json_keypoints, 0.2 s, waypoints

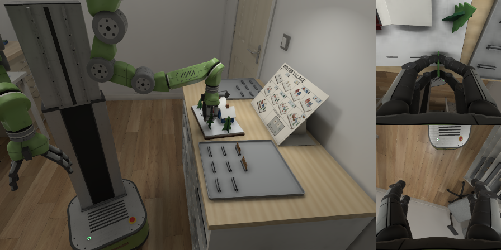R 367 -124 1006, 0 0 -100, 0 100 0, 126, tips 18 -74 147, 18 74 147, -18 74 147, -18 -74 147. L 230 573 937, 2 -1 -100, 96 -28 2, 0, tips 19 6 145, 18 -6 146, -18 -5 145, -18 4 146. Base. Camera 982 42 1524, -72 40 -57, 46 89 3
{"right": {"points": [367.2, -124.3, 1126.3, 367.0, -197.5, 1006.4, 367.0, -51.4, 1006.2], "thumb": [18.4, -73.8, 146.7], "index": [18.4, 73.6, 146.7], "middle": [-18.4, 73.6, 146.7], "ring": [-18.4, -73.6, 146.7]}, "left": {"points": [228.3, 573.8, 1057.5, 240.0, 569.9, 937.7, 220.8, 575.4, 937.3], "thumb": [18.6, 6.1, 145.4], "index": [18.4, -6.3, 145.6], "middle": [-18.4, -5.5, 145.5], "ring": [-18.4, 4.0, 145.9]}, "base": [0.0, 0.0, 0.000]}

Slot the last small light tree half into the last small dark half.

{"right": {"points": [367.1, -124.5, 1126.3, 366.9, -197.7, 1006.4, 366.9, -51.6, 1006.2]}, "left": {"points": [228.6, 573.1, 1044.6, 240.4, 569.5, 924.8, 221.2, 575.0, 924.4], "thumb": [18.6, -16.5, 131.4], "index": [18.4, 27.1, 123.2], "middle": [-18.4, 26.9, 123.3], "ring": [-18.4, -29.9, 121.5]}, "base": [-0.1, 0.1, 0.000]}
